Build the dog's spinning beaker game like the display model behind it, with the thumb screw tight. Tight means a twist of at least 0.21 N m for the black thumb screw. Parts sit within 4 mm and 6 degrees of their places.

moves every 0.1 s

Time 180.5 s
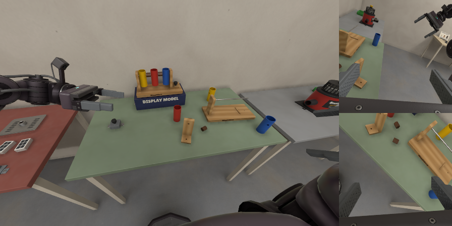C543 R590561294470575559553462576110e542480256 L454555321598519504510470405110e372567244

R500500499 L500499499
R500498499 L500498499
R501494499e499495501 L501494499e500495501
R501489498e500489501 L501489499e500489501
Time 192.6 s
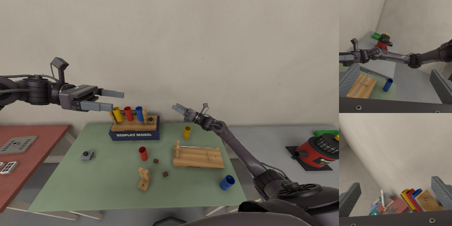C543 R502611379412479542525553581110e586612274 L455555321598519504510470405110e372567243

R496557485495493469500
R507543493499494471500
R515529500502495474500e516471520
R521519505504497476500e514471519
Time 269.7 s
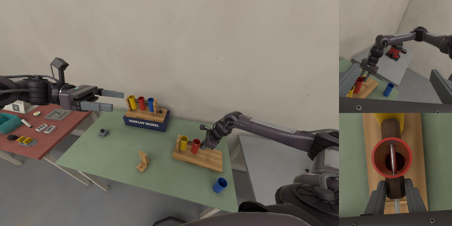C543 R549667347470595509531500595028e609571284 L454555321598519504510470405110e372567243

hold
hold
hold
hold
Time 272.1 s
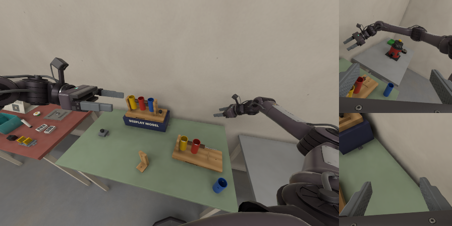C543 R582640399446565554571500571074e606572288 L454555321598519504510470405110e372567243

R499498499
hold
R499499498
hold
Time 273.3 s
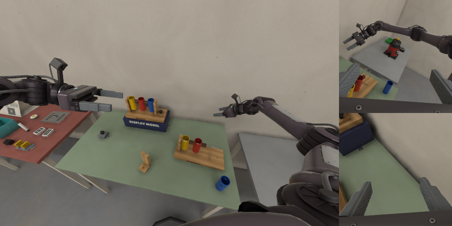C543 R581639399446565554571500571074e603572287 L453555321598519504510470405110e368567243

B512543477
B514548473
B516553470
B517557468
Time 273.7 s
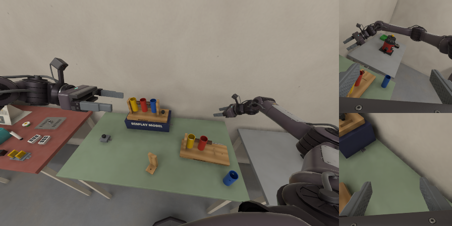C543 R581639399446565554571500571074e603572287 L454555321598519504510470405110e368567245

B518561466
B519564464
B520566463
B520567463
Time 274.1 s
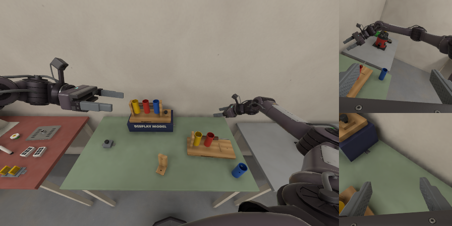C543 R581639399446565554571500571074e605572289 L454555321598519504510470405110e371567243

B520568462
B520567462
B520566463
B519563465
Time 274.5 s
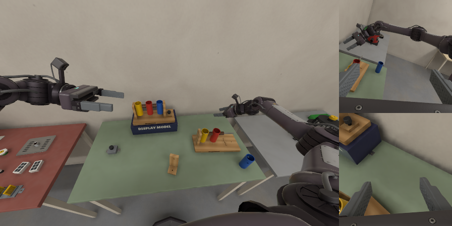C543 R582639399446565554571500571074e606572289 L454555321598519504510470405110e372567243

B518561466
B517557468
B516553470
B514548473
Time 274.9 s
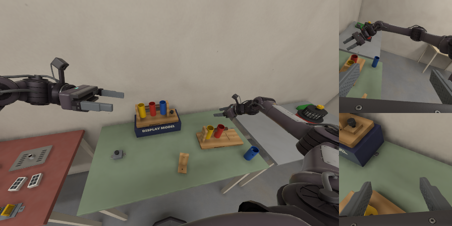C543 R582639399446565554571500571074e606572288 L455555321598519504510470405110e372567243

B512543477
B510536480
B508529484
B506522487
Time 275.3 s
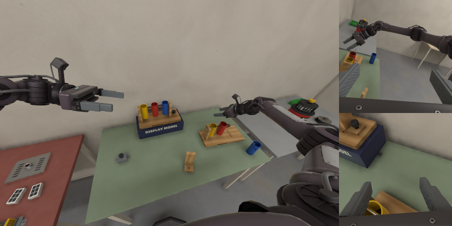C543 R582639399446565554571500571074e607572288 L455555321598519504510470405110e373567243

B504515492
B502507496
hold
hold
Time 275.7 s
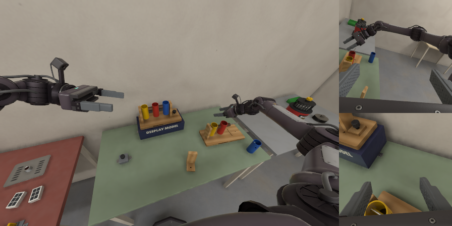C543 R582639399446565554571500571074e607572288 L455555321598519504510470405110e372567243

hold
hold
hold
hold
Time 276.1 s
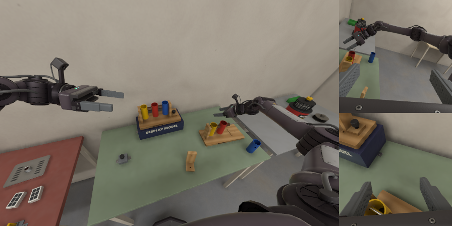C543 R582639399446565554571500571074e605572288 L454555321598519504510470405110e371567243

hold
hold
hold
hold
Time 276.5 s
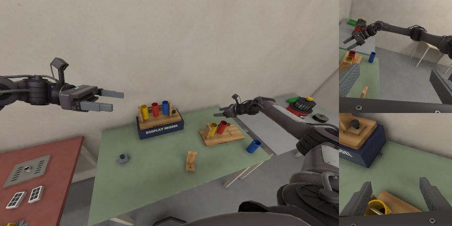C543 R582639399446565554571500571074e606572288 L454555321598519504510470405110e372567243

hold
hold
hold
hold
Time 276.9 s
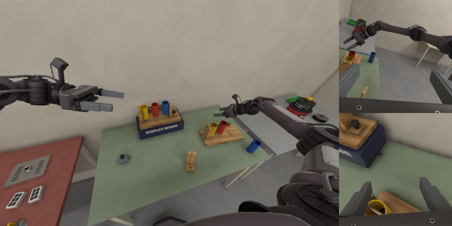C543 R582639399446565554571500571074e606572288 L454555321598519504510470405110e372567243

hold
hold
hold
hold
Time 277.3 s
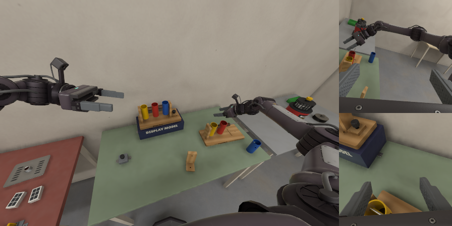C543 R582639399446565554571500571074e606572288 L454555321598519504510470405110e372567243

hold
hold
hold
hold
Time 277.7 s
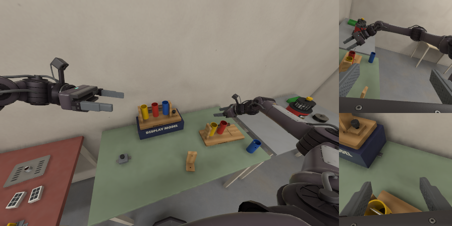C543 R582639399446565554571500571074e606572288 L454555321598519504510470405110e372567243

hold
hold
hold
hold
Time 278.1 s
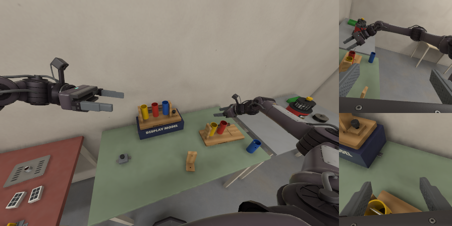C543 R582639399446565554571500571074e606572288 L454555321598519504510470405110e372567243

hold
hold
hold
hold
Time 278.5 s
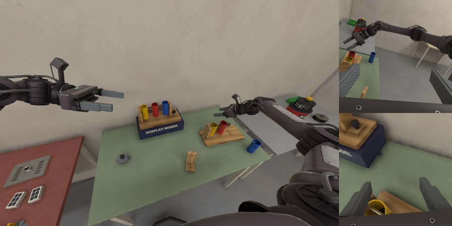C543 R582639399446565554571500571074e606572288 L454555321598519504510470405110e372567243

hold
hold
hold
hold
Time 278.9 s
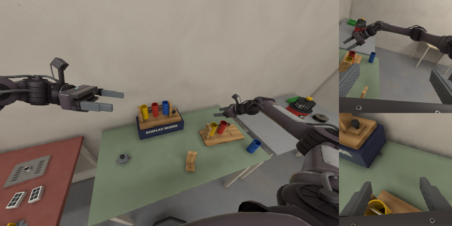C543 R582639399446565554571500571074e606572288 L454555321598519504510470405110e372567243

hold
hold
hold
hold
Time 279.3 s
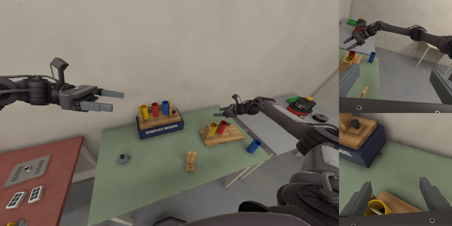C543 R582639399446565554571500571074e606572288 L454555321598519504510470405110e372567243

hold
hold
hold
hold
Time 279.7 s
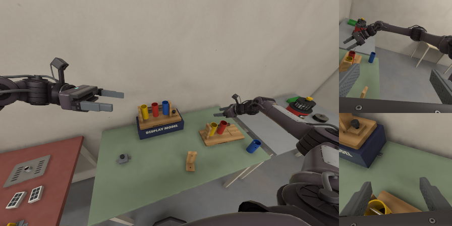C543 R582639399446565554571500571074e606572288 L454555321598519504510470405110e372567243

hold
hold
hold
hold
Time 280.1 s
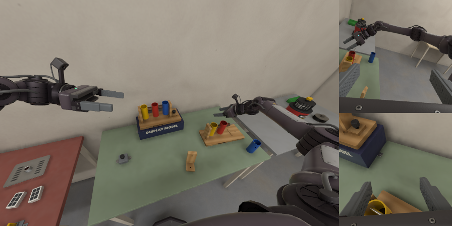C543 R582639399446565554571500571074e606572288 L454555321598519504510470405110e372567243

hold
hold
hold
hold
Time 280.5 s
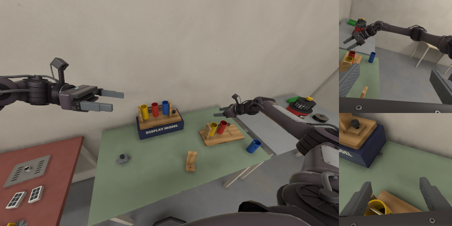C543 R582639399446565554571500571074e606572288 L454555321598519504510470405110e372567243

hold
hold
hold
hold
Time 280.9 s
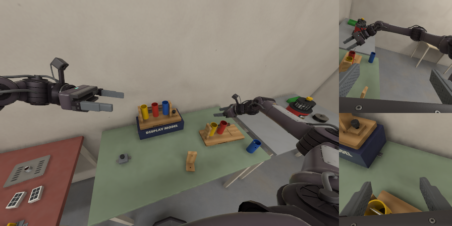C543 R582639399446565554571500571074e606572288 L454555321598519504510470405110e372567243

hold
hold
hold
hold
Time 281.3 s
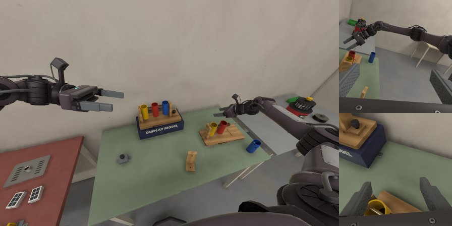C543 R582639399446565554571500571074e606572288 L454555321598519504510470405110e372567243

hold
hold
hold
hold
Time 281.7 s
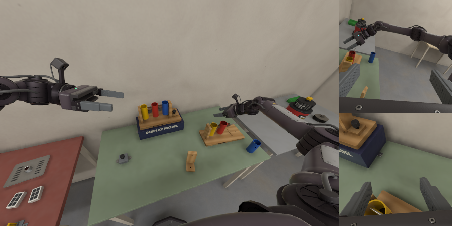C543 R582639399446565554571500571074e606572288 L454555321598519504510470405110e372567243

hold
hold
hold
hold
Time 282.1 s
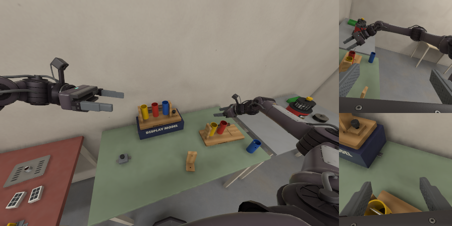C543 R582639399446565554571500571074e606572288 L454555321598519504510470405110e372567243

R503500495500501500500
R509502491500502500500
R519506485500503500500
R527509478500505500500
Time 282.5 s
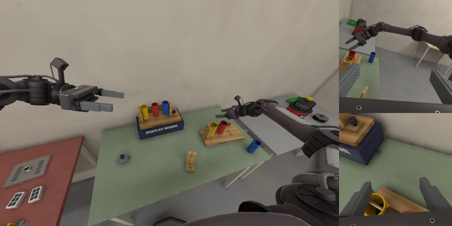C543 R586641396448565555573500569074e608571285 L454555321598519504510470405110e372567243

R534512474501507500500
R537513471501507500500
R538514470500507500500
R539514471500507500500
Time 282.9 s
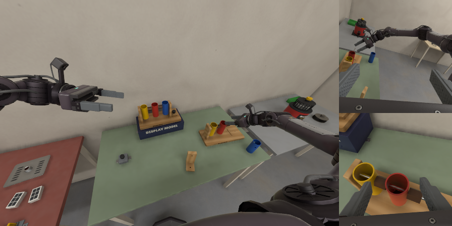C543 R602647385454565560579500561074e615566274 L454555321598519504510470405110e371567243

R538514472501507501500
R538514471501507500500
R538514470500507500500
R539513471500508500500
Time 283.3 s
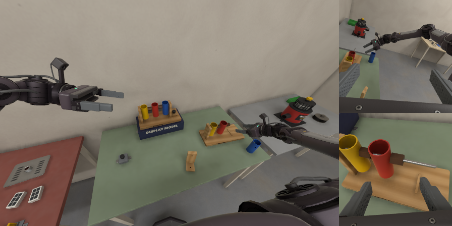C543 R617653374459565565585500553074e618562269 L454555321598519504510470405110e371567243

R539514471501508500500
R539513471501507500500
R538514471500507500500
R538514472500507500500
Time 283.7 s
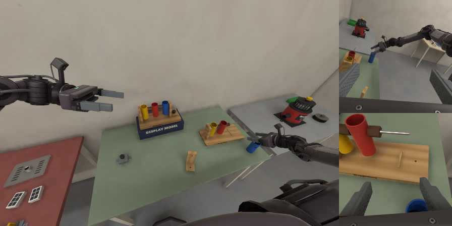C543 R637660360468565569591500542074e618564268 L454555321598519504510470405110e371567243

R535513473501506500500
R530510477501506500500
R520507483500504500500
R512504489500503500500
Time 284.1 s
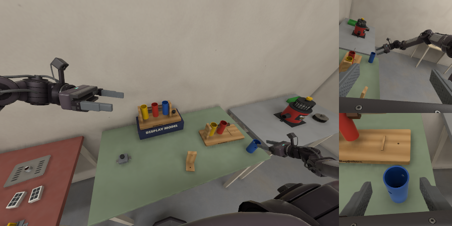C543 R650666351473564572594501535074e617572265 L454555321598519504510470405110e371567244

R505501495
hold
hold
hold
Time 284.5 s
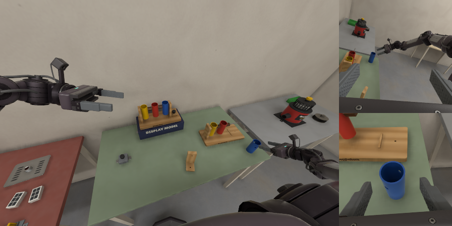C543 R651666350474564572594501533074e617574264 L454555321598519504510470405110e371567244

hold
hold
hold
R499497499
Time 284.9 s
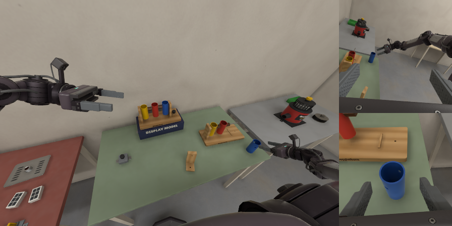C543 R651666350474564572594501533074e617573265 L454555321598519504510470405110e371567244

hold
R499498498
hold
hold
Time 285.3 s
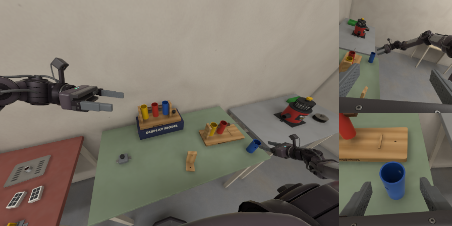C543 R651666350474564572594501533074e617573265 L454555321598519504510470405110e371567244

hold
hold
hold
hold
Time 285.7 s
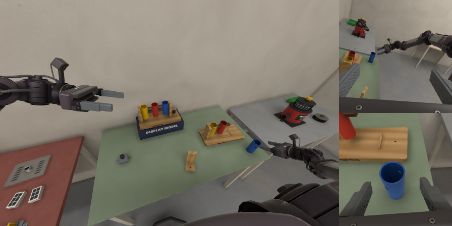C543 R651666350474564572594501533074e617573265 L454555321598519504510470405110e371567244

hold
hold
hold
hold
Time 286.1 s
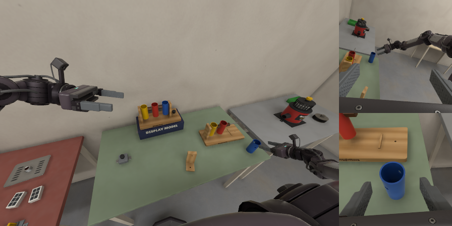C543 R651666350474564572594501533074e617573265 L454555321598519504510470405110e371567244

hold
hold
hold
hold
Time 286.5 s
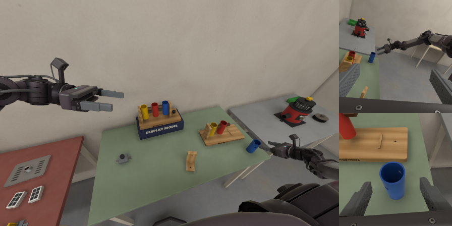C543 R651666350474564572594501533074e617573265 L454555321598519504510470405110e371567244

hold
hold
hold
hold
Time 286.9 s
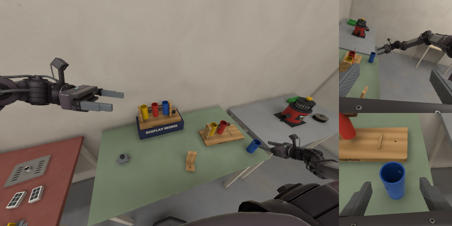C543 R651666350474564572594501533074e617573265 L454555321598519504510470405110e371567244

hold
hold
R497501501
R495504505500501499490
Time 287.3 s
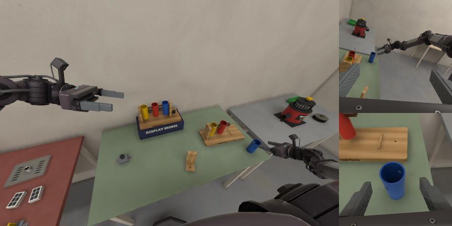C543 R651666350474564572594501533074e617573265 L454555321598519504510470405110e371567244

R492509511
R490513515500501500500
R491514515
R493512514
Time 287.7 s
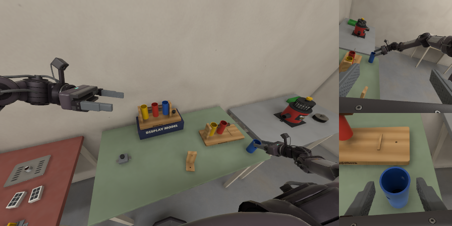C543 R648672357475564572595501532064e614579267 L454555321598519504510470405110e371567244

R495508510
R496505506
hold
R499499499
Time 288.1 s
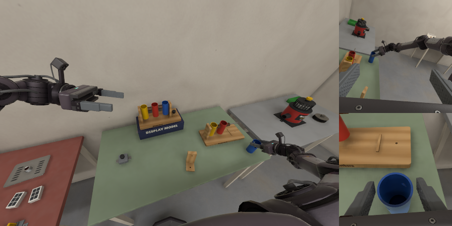C543 R646675360475564572595500532064e612583269 L454555321598519504510470405110e371567243

hold
R499499498500500500479
hold
hold
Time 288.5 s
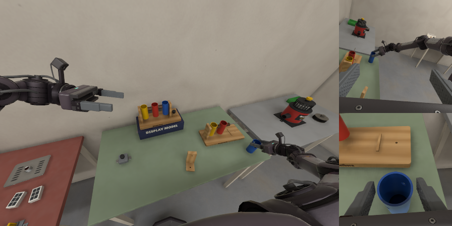C543 R646675360475564572595501532064e612583270 L454555321598519504510470405110e371567243

R499498499
hold
hold
hold
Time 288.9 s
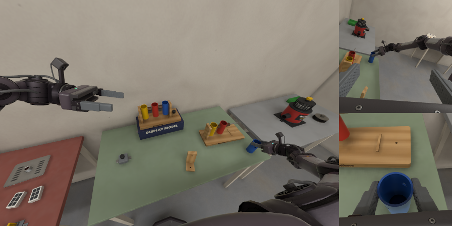C543 R646675360475564572595501532049e612583269 L454555321598519504510470405110e371567243

hold
R499498498500500500492
hold
hold
